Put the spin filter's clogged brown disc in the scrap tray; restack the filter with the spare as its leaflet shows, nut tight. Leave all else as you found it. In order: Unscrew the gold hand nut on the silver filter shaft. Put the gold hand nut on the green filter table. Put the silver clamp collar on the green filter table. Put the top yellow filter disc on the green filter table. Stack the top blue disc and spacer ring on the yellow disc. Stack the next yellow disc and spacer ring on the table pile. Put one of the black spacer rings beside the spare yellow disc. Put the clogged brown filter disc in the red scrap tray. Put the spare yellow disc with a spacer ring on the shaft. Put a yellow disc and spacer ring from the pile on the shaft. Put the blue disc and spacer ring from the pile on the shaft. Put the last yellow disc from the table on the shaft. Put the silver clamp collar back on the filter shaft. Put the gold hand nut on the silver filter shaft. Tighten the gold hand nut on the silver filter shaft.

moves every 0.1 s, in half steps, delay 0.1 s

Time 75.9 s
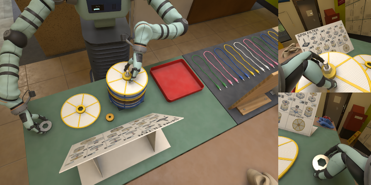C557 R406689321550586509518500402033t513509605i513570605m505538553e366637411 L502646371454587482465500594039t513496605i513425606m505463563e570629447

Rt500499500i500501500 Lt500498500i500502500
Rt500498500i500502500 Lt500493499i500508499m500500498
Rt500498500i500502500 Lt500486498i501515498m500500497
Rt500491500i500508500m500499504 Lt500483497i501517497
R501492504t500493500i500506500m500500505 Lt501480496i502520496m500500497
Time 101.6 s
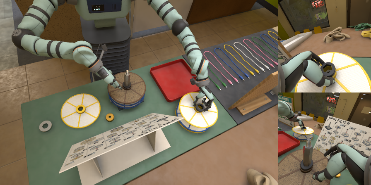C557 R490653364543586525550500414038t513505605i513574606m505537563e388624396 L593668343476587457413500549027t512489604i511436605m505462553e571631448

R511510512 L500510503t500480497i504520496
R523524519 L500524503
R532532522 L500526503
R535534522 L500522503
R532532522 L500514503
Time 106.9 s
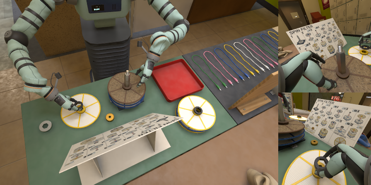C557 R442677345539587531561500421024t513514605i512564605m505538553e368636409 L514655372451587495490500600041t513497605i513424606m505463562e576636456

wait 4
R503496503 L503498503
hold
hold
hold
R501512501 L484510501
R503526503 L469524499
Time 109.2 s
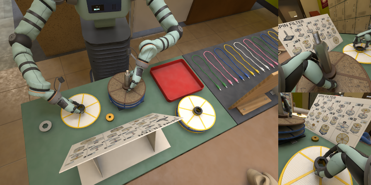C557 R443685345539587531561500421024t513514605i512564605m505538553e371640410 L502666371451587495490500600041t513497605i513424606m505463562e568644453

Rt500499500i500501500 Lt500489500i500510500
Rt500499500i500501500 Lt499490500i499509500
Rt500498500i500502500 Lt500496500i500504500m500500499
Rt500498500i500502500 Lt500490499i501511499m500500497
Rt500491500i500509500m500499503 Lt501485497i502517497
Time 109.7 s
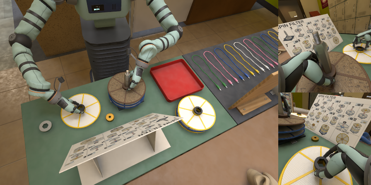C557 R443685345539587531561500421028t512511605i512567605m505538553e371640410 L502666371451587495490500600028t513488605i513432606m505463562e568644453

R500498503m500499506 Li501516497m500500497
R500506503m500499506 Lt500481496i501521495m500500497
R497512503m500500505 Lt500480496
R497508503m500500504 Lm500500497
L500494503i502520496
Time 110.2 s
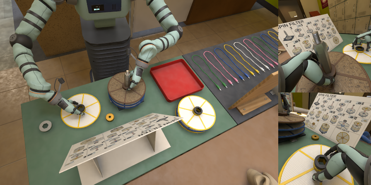C557 R443687345539587531561500421040t512503605i512575605m505536560e371641410 L502666371451587495490500600026t513487604i513434605m505463557e568644453

L500472503
Rt500501500 L500442503m500500498
L500414503
L500396503t502483497i502517497m500500498
L500390503t502481496i502519496m500499498
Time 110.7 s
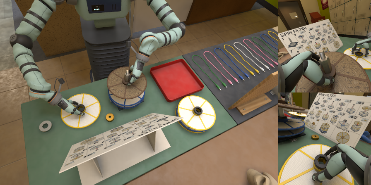C557 R443687345539587531561501421040t513503605i512575605m505536562e371641410 L502652371451587495490500600026t513487604i513434605m505463554e569638450

L503390503t501483497i501517497
L508392506501502501500t502481496i502519496
L521402511501504501500t502480496i502520496
L553442524499510501500
L582482538499514501500
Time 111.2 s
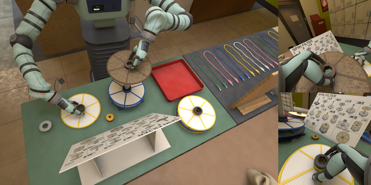C557 R443687345539586531561500421040t513503605i512575605m505536562e371641410 L505625372450587496493500600026t513487604i513434605m505462553e572620445

L595506543500516500500
L596518541500516500500
L594530541500516500500e533528565
L588542538501516499500e525534562
L581556536501514499500
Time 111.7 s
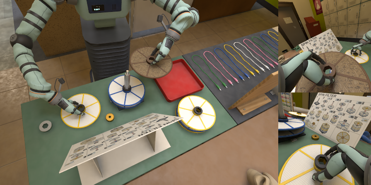C557 R443687345539587531561500421040t513503605i512575605m505536562e371641410 L531630383450586503507501600026t513487604i513434605m505462553e585623463

L575566533500514500500
L573570533500514500500
L571570532501512499500
L568570532501510499500
L568570532501512499500
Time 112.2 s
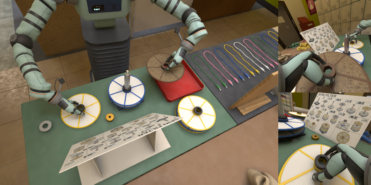C557 R443687345539587531561500421040t513503605i512575605m505536562e371641410 L552649391451586510520501598026t513487604i513434605m505462553e589632478

L570570533501512499500
L568570532501512499500
L566572529501512499500
L559570527500510500500
L542562521501508499500
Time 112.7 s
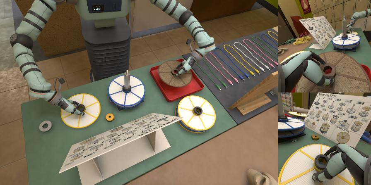C557 R443687345539587531561500421040t513503605i512575605m505536562e371641410 L571669399452586515531500595026t513487604i513434605m505462553e588639485

L522548512e485524492
L507526504
L500506503499500499500
hold
hold
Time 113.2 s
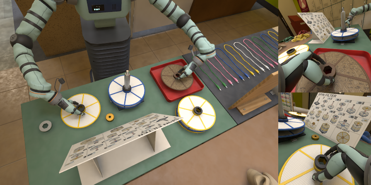C557 R443687345539587531561500421040t513503605i512575605m505536562e371641410 L576679401452586517534500594026t513487604i513434605m505462553e585644485

hold
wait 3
L496496501
hold
L499496501
hold
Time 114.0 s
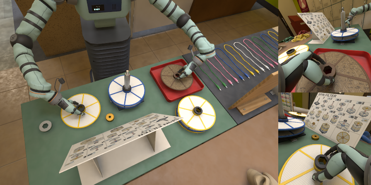C557 R443687345539587531561500421040t513503605i512575605m505536562e371641410 L576679401453586517534500594026t513487604i513434605m505462553e585644485

hold
L499510499504500499500
L497524494509500497500
R499498501 L497528494507500499500
L499526499504500499500
L499514501t503480496
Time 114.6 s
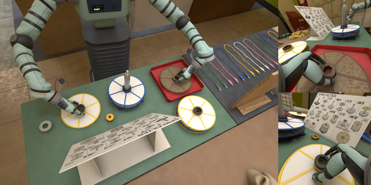C557 R443687345539587531561501421040t513503605i512575605m505536562e371641410 L576685400453586521534495594026t513487604i513434605m505462553e584645482

L499504501
hold
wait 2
Rt500504500i500494500 L497500503t502489499i500510499
Rt500509500i500489500 Lt500499500i499500500
Rt500510500i500489500 Lt500501500i500499500
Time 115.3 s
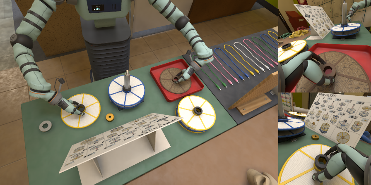C557 R443687345539587531561501421039t513504605i512574605m505536562e371641410 L576686400454586520533496594027t513487605i514434605m505462553e583646482

Rt500509500i501495500 L499500501t500501500i500498500
R499498501t500500499i501497500 Lt500502500i500498500
Rt500507499i501490499m500500498 Lt500502500i500497500
Rt501514498i502483497m500500497 Lt500509500i499490500m500501504
Rt501516498i502483496 L499496501t500507500i499488500m500502506
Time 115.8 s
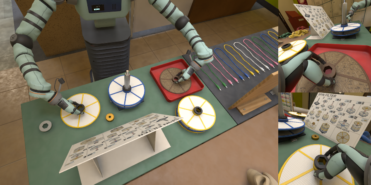C557 R443687345539587531561500421028t513510604i513565605m505536561e371641410 L576686400454586521534495594031t512491605i514432605m505462553e583646481

Rt501521497i502480496m500500497 L499472501i498487500m500502506
L499448499500498500500i499492499m500500505
Rm500500497 L506440483500486500500i500501500m500499504
R498492504 L511444465500474500500i500505500
R501470504 L516460455499468499500
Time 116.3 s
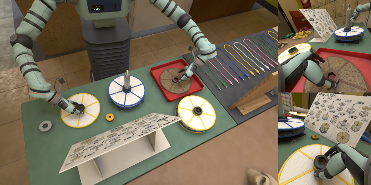C557 R443687345539587531561501421027t513510605i513564605m505537557e371641410 L576678398453586519529495596043t512497605i512419605m505464560e586642482

R507442504t502520496m500500498 L517476451497466500500m500500501
R521418511499502499500t502514498i501486497m500500498 L517482451497464500500i500501500
R536404518t502516498i501484497m500500498 L516484450499462499500
R545400524500502500500t502518497i501482496m500501498 L514484451497462497500
R547402524500504500500t502521496i502480495 L517482451496464498500
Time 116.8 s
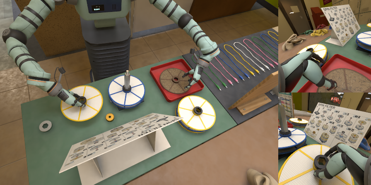C557 R449668347540587530560500420028t514510605i513564605m505537554e368634408 L581670382450586501493495600041t512497605i512424605m505463562e585639477

R547404524t501521497 L517482451497464500500
R549404526501502499500 L516484450499462499500
R549404526501504499500 L514486448497462497500
R549404526 L516486450497464497500
R556410530500502500500 L514488451497464497500
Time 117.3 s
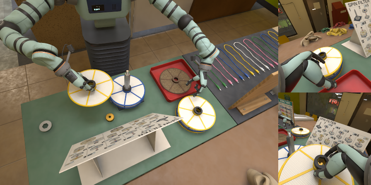C557 R463642354541587529557500418028t514510605i513564605m505538553e371620402 L586666367453587482460497591041t512497605i512424605m505463562e584636469

R565424535500504500500 L513494449497462497500
R578450539499506499500 L516496450497462497500
R591474544499506499500 L514498448499462499500
R596488547501506499500 L513498449499464499500
R592496545501506499500 L513498452497466497500
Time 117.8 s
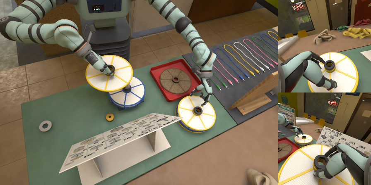C557 R485628363542587527553500415028t514510605i513564605m505538553e384611395 L591666351463586466431498572041t512497605i512424605m505463562e578634458

R575496539499504499500 L511502462499470496500
R553496530499504499500 L505504473500478497500
R526496516 L499504487499488499500
hold
R497496503 L497498503
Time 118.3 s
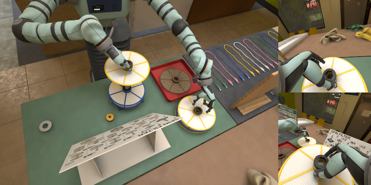C557 R501628370543587525550500414028t514510605i513564605m505538553e398609392 L593667343471586459418500557041t512497605i512424605m505463562e570631448

hold
hold
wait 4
L497494506
hold
hold
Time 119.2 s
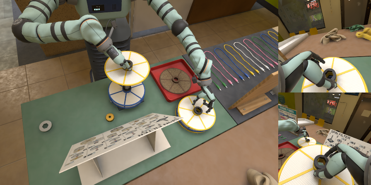C557 R501628370543586525551500414028t514510605i513564605m505538553e398609392 L593667343471586459418500557041t512497605i512424605m505463562e570631448

hold
R500516500500496500500
R501536499500492500500
R499544499500494500500
R497542500
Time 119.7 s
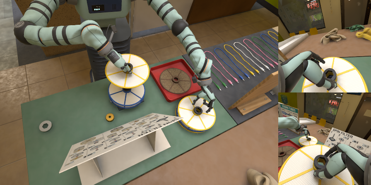C557 R501634370542586527554500416028t514510605i513564605m505538553e398612392 L593667343471586459418500557041t512497605i512424605m505463562e571631448

R497538503
R498532504
R498530504
R499532501
R497536500
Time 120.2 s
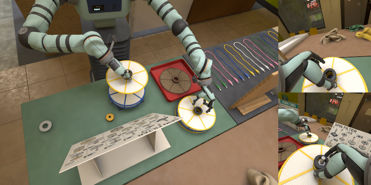C557 R501645370542586527554500416028t514510605i513564605m505538553e398619393 L593667343471586459418500557041t512497605i512424605m505463562e571631448

R496542501t500520497
R497556503
R499568501
R499562501
R497548503
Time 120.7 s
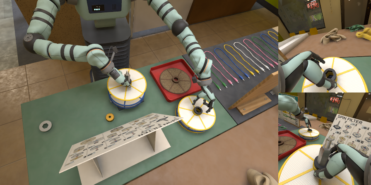C557 R501661370542586527554500416028t513510605i513564605m505538553e397628395 L593667343471586459418500557041t512497605i512424605m505463562e571631448

R497526503
R499508501
R499500501499500501500
hold
hold
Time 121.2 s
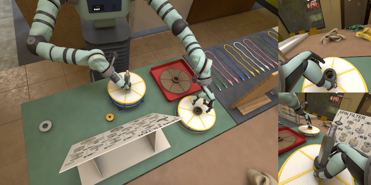C557 R501666370542587527554500416028t513510605i513564605m505538553e398632397 L593667343471586459418500557041t512497605i512424605m505463562e571631448

L497514503
L496532504
L497534503
L497530503
L497516503
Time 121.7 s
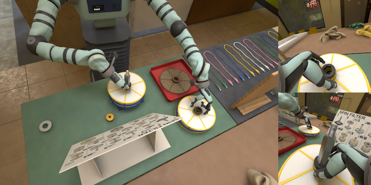C557 R501666370542587527554500416028t513510605i513564605m505538553e398632397 L593673343471586459418500557041t512497605i512424605m505463562e569634448

L497504503501498499500
hold
L497496503500500500500
hold
Lt500499500
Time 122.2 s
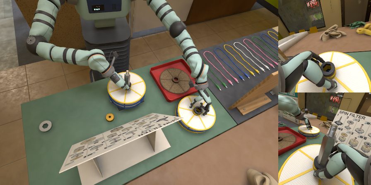C557 R501666370542587527554500416028t513510605i513564605m505538553e398632397 L593676343472587459417500556041t512497605i512424605m505463562e568634447

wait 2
R499496501
Lt500500499
Rt501521496i502481496
hold
R499498501t500512498i501489498 Lt500496500i500505500
Rt500502500i500498500 L497496503t500490501i500510500
R497498503500498500500t500499500i500501500 Lt500488501i500512500
Rt500499500i500501500 Lt500494500i500504500
